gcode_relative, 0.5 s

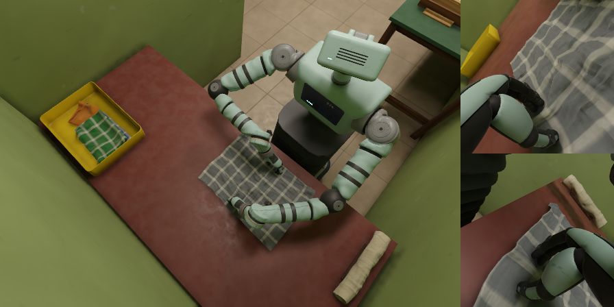R 342 9 12, 1 0 -100, -8 100 0, 37, tips 12 14 104, 17 65 105, 3 63 105. L 590 24 12, 0 -1 -100, -7 100 -1, 38, tips 12 -12 104, 18 -61 105, 3 -62 105. Base. Camera 806 182 1178, -29 -28 -91, -72 69 1

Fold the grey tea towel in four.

T1 G91 G1 X0.4 Y0.4 Z-0.8 A0.0 B0.0 C0.0 S23.7
T1 M100 (thumb) -0.2 4.7 0.1
T1 M100 (index) -0.1 -5.6 0.0
T1 M100 (middle) 0.0 -6.0 0.0
T2 G91 G1 X0.0 Y0.0 Z0.0 A0.0 B0.0 C0.0 S22.2
T2 M100 (thumb) 0.7 -5.6 0.1
T2 M100 (index) 0.0 6.5 0.1
T2 M100 (middle) 0.1 6.1 0.0
